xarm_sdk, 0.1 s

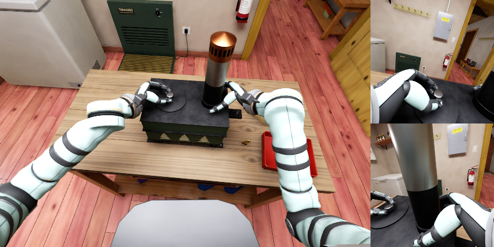R 455 -86 188, 8 78 -62, 100 -9 1, 74, tips 13 -4 104, 20 83 105, 5 83 105. L 468 50 191, 22 -82 -52, -97 -25 0, 15, tips 12 -23 104, 20 -51 105, 6 -51 106. Base. Camera 116 0 600, 52 -1 -85, -1 -100 0
right.set_servo_cartesian([455.5, -85.7, 188.0, 179.2, -51.9, 85.4])
right.set_gripper_position(781)
right.move_thumb(12.9, -3.9, 104.2)
right.move_index(19.7, 82.6, 105.2)
right.move_middle(5.3, 82.9, 105.2)
left.set_servo_cartesian([468.0, 49.7, 190.9, -179.5, -58.4, -75.9])
left.set_gripper_position(161)
left.move_thumb(12.5, -23.2, 104.0)
left.move_index(19.9, -51.2, 105.3)
left.move_middle(6.3, -51.0, 105.6)
base.move(0.0, 0.0, 0.0)

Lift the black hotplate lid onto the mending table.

right.set_servo_cartesian([455.3, -86.3, 185.9, 180.1, -51.8, 84.6])
right.set_gripper_position(767)
right.move_thumb(13.0, -3.8, 104.3)
right.move_index(19.7, 82.7, 105.1)
right.move_middle(3.5, 80.2, 106.0)
left.set_servo_cartesian([468.1, 50.0, 193.3, -180.1, -58.2, -75.3])
left.set_gripper_position(6)
left.move_thumb(14.5, -42.2, 97.6)
left.move_index(18.1, -38.7, 101.4)
left.move_middle(4.5, -38.2, 100.0)
base.move(-0.2, -0.1, 0.0)
